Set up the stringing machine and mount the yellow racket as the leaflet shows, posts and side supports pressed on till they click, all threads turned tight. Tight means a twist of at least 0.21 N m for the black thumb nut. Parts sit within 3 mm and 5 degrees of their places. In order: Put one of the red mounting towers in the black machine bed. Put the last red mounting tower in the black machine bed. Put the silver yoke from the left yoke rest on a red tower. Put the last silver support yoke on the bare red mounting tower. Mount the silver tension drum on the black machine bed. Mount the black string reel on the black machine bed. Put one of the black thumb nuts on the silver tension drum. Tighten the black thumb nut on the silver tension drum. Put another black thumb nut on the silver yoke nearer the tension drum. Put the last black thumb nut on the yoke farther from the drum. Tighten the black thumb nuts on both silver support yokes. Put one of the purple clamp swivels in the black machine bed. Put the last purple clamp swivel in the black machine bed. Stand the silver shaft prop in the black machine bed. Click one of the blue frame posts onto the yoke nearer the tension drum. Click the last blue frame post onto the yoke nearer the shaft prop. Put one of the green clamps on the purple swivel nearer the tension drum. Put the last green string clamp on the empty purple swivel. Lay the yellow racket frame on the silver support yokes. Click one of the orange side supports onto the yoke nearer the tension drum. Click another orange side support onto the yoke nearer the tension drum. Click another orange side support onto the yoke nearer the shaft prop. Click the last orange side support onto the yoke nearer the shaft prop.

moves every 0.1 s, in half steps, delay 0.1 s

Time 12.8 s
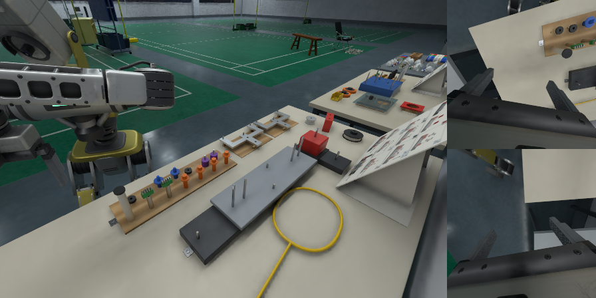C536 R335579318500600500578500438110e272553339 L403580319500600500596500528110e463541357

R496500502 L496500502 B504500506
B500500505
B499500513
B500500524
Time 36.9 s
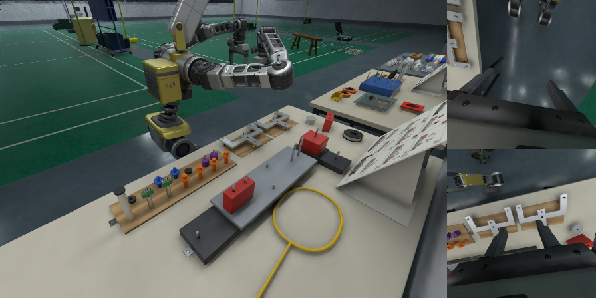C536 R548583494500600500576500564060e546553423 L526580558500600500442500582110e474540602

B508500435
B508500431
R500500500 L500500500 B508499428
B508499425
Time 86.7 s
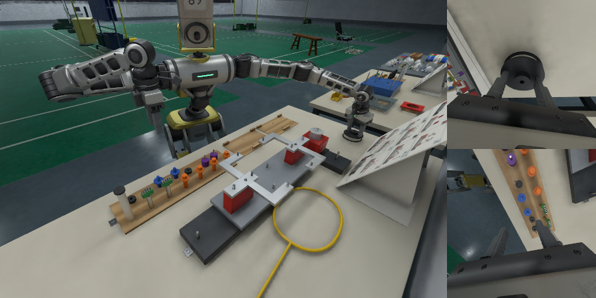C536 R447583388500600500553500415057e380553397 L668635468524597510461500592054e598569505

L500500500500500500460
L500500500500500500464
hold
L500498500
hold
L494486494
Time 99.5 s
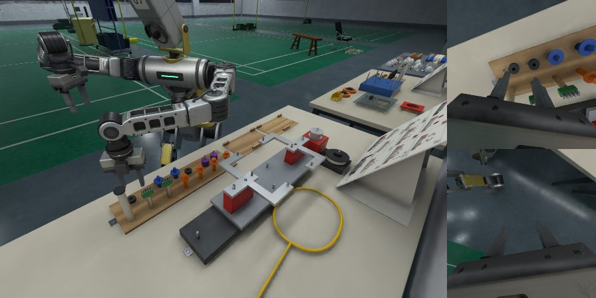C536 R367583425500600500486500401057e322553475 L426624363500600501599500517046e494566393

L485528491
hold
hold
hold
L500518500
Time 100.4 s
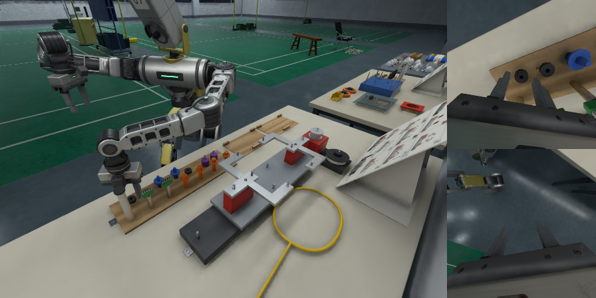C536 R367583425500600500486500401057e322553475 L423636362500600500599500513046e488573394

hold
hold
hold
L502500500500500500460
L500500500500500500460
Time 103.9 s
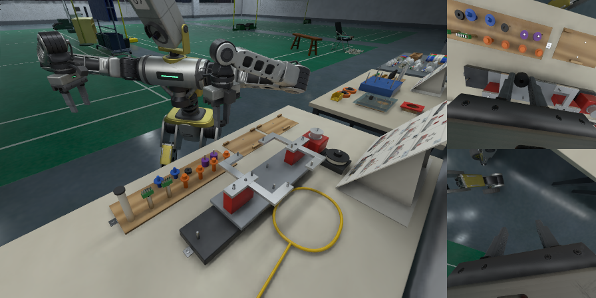C536 R367583425500600500486500401057e322553475 L499584396499600500574501567029e561554423

B472501464
R498498506 B460502450
L500498502 B454502443
L500498500 B454502443
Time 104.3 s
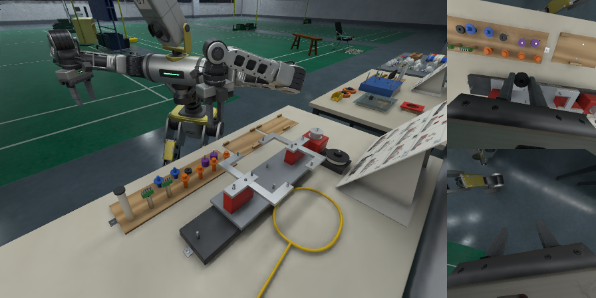C536 R364583444500600501476501403057e324553499 L492584402499600500580501560029e557554423

B460502449
B471501462
B485501480
R500502496 B501500490
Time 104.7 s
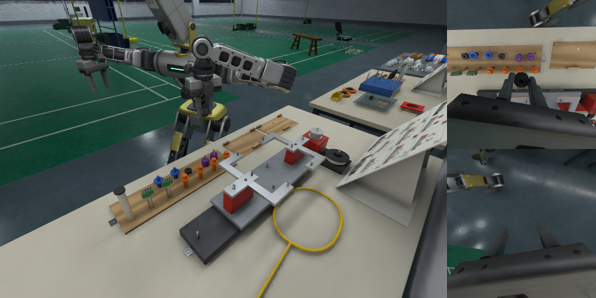C536 R363583478500600500461500408057e332553538 L483584415499600500589501546029e550554424

L502502496 B519500483
B534499466
L496502498 B545498452
L496502500 B551497444
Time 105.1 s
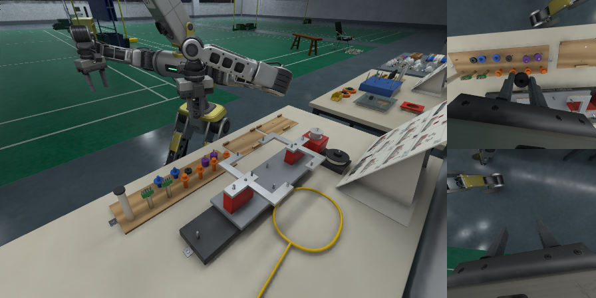C536 R358583476500600500456500410057e330553538 L474584407498600500591502541029e541554413

B552497443
B546498450
R500500502 B534499462
B519499478
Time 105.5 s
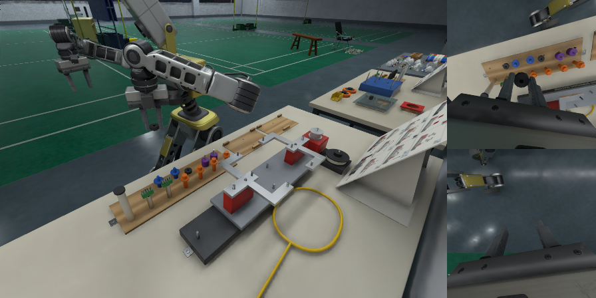C536 R339584475501600500442501419057e323553541 L442584387499600501597501525029e510554382

B505500495
R502498500 L504498502 B499500507
B500500516
R500500498 B504500524
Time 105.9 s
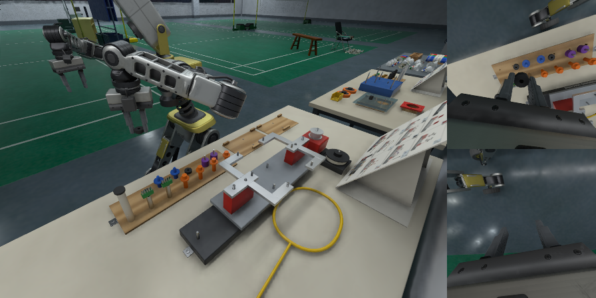C536 R336583474500600500440500420057e320553539 L437584384499600500597501523029e505554377

B506500531
L502500498500498500500 B507500538
L502500500 B508500545
R500500498 B510501552
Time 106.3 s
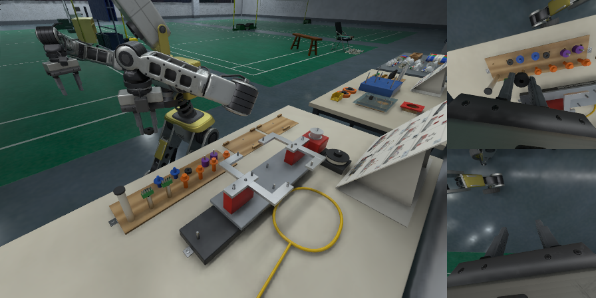C536 R336583463501600500447500415057e315553528 L445584383499600500595501531029e513554381

B511501559
B511501564
L502500500 B511500568
B512501572
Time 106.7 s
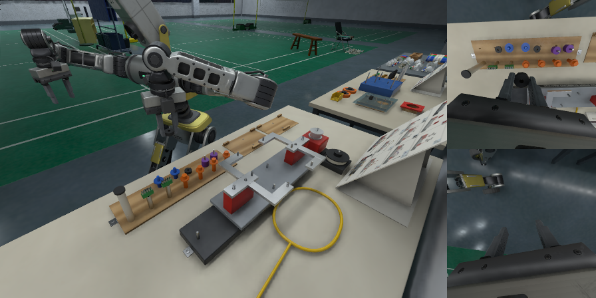C536 R340583441500600500463500407057e308553501 L461584381499600500588501548029e529554392

B513501576
R502500498 B513501578
B513501580
B514501580
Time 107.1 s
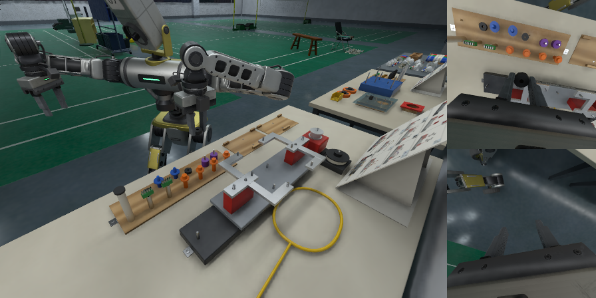C536 R353583411500600501488501401057e307553455 L486584385499600500572501569029e550555417

B514501580
L500500500 B513501579
B513501578
B513501575
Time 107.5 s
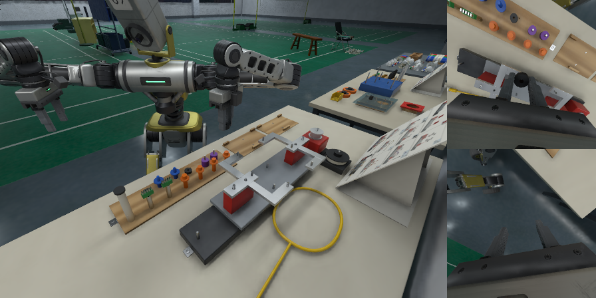C536 R372583387500600501513501401057e317553418 L507584395499600499552501585029e561555441

B512501571
B511501567
B510500563
B510500557
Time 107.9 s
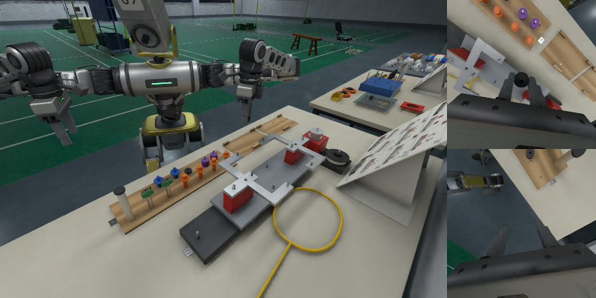C536 R391583372500600501532501405057e328553396 L522584405499600499535501594029e565555458

R498500500 B509500550
B507501544
L498500500 B506501537
B505500529
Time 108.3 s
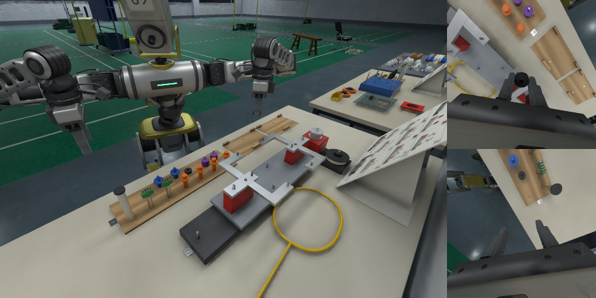C536 R410583361500600501548501412057e345553373 L533584418499600499518501598029e567555478

R498500500 B504500521
B502500513
L500500498
hold
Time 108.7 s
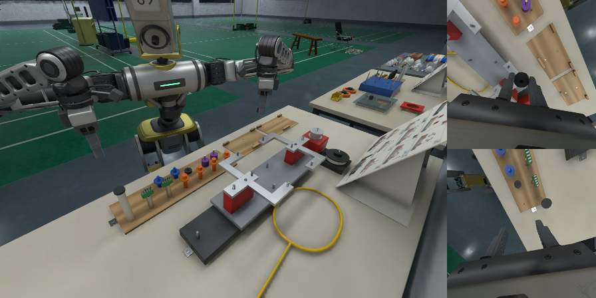C536 R416583359500600501553501415057e349553368 L536584422499600499512501599029e566554483

hold
hold
hold
L526506505
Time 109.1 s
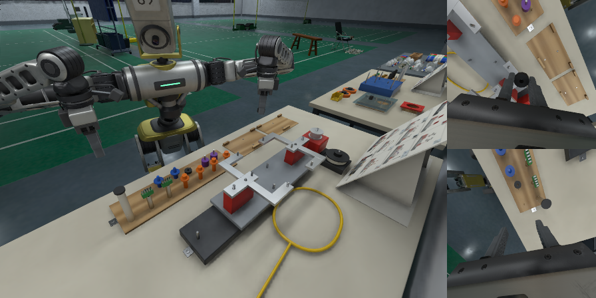C536 R416583359500600500553500415057e349553368 L536584421499600499513501599029e566554482

L557514511500498500500
L579520518500496500500
L591524519500496500500
L595524519500496498500
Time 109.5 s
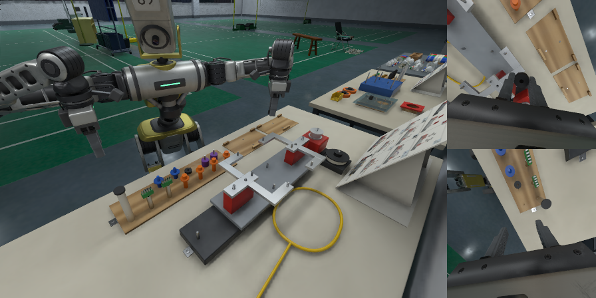C536 R416583359500600500553500415057e349553368 L549587424499600499511501599029e566557489

L597524519500496498500
L597524519500496498500
L597526519500496498500
L597526521500496498500
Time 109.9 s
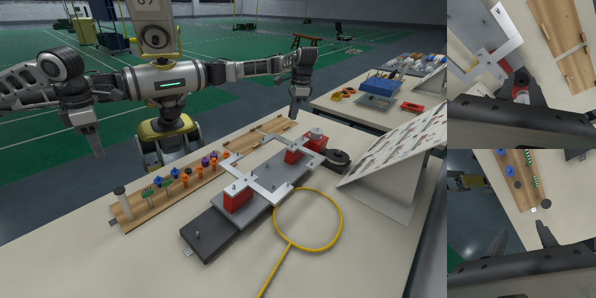C536 R416583359500600500553500415057e349553368 L573594429499600499507501600029e564561497

L597524519500496498500
L597526519
L591528517502498498500
L569532512502496498500
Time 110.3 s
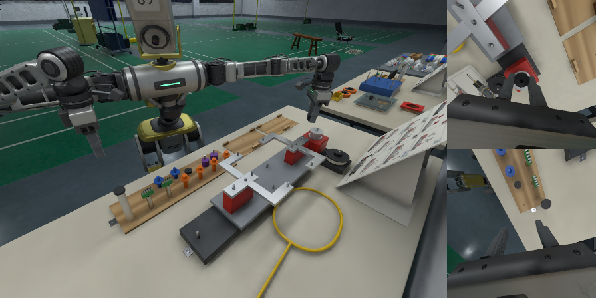C536 R416583359500600500553500415057e349553368 L592599433499600499505501600029e564562497

L544532508
L522522503
L506510500
hold
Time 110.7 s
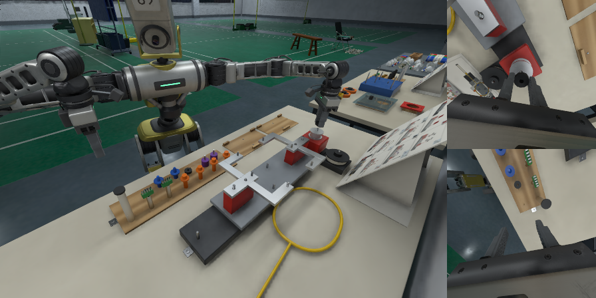C536 R416583359500600500553500415057e349553368 L601605434500600500504500600029e565563496

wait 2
L500502498
L500504498498500502500
L498506498
L498506500
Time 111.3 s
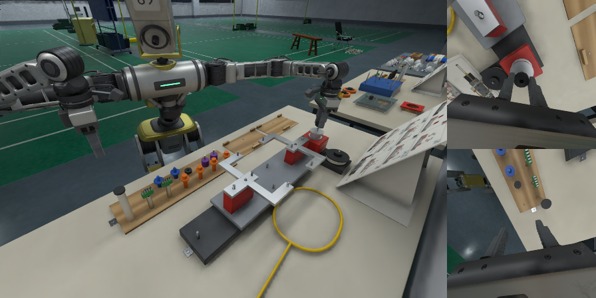C536 R416583359500600500553500415057e349553368 L601605434499600499504501600029e565563496

L500508500
L500510500
L500510500
L500510500
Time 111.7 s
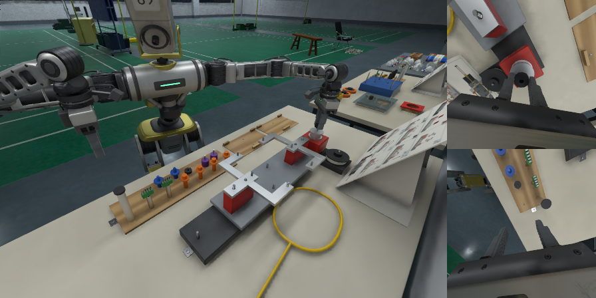C536 R416583359500600500553500415057e349553368 L600607434499600499504501600029e565564496

L500514500
L500518500
hold
L498504498
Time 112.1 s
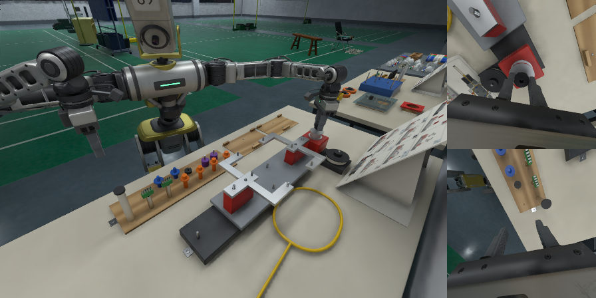C536 R416583359500600500553500415057e349553368 L601609434500600499504501600029e565564496

L498502498
hold
L500500500500500500500
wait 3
L500500500500500500511
hold
hold
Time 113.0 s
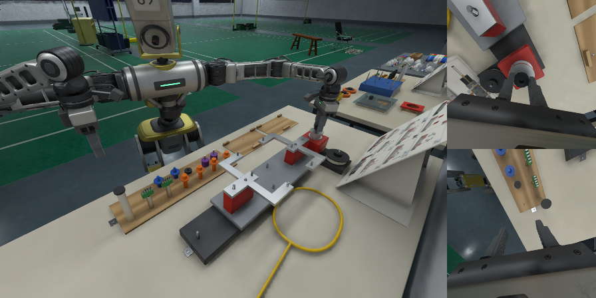C536 R416583359500600500553500415057e349553368 L601609434500600499504501600040e565564496

hold
L500500500500498500500
L500500498500464500500
L498502498500420502500
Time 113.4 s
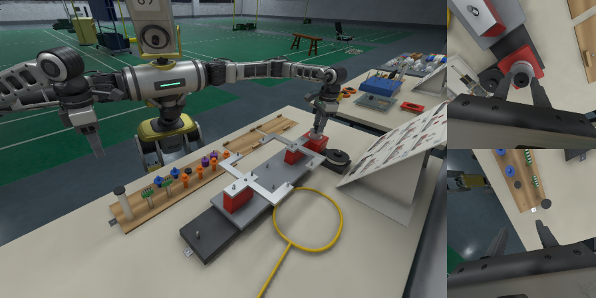C536 R416583359500600500553500415057e349553368 L601609434500600499499501600040e565564496

L498502498500398502500
L500500500502394500500
L500498500502394500500
L500500500500394500500
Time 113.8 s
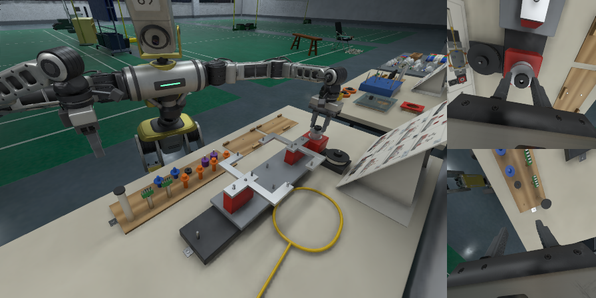C536 R416583359500600500553500415057e349553368 L601609434499600500430500571040e565564496

L500500500500394500500
L500500500500394500500
L500500500500394500500
L500500500500394502500
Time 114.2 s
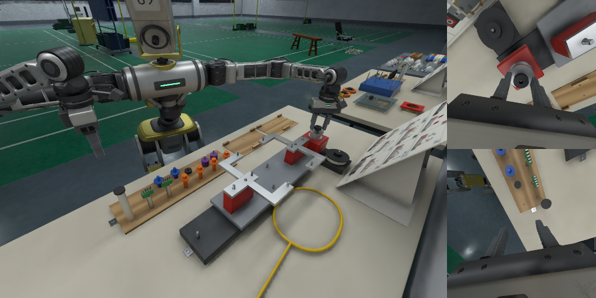C536 R416583359500600500553500415057e349553368 L600609434500600500400500498040e565565496

L500500500500394502500
L500500500500394500500e500494502
L500500500502394500500
L500500500502394500500
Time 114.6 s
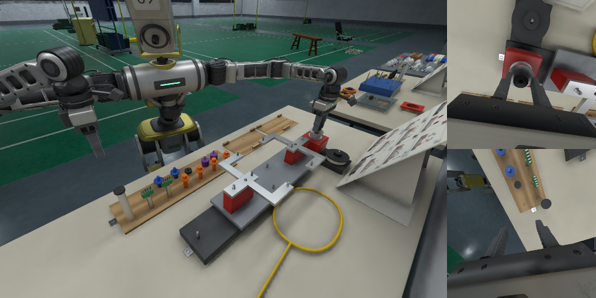C536 R416583359500600500553500415057e349553368 L601609434499600499433499426040e565564496

L500500500500394500500
L500500500500394500500
L500500500500394502500
L500500500500394502500
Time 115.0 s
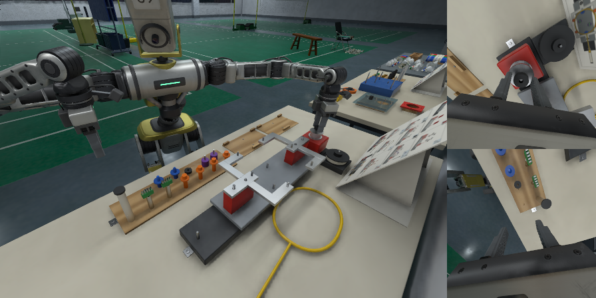C536 R416583359500600501553500415057e349553368 L601609434500600499508499400040e565564496

L500500500500394500500
L500500500502394500500
L500498500502394502500
L500500500500398502500
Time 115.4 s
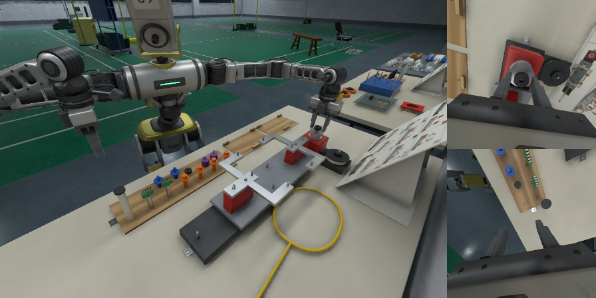C536 R416583359500600500553500415057e349553368 L600609434499600500578500438040e565565496

L500500500500432500500
L500500500500474500500
hold
L500500500500500500500
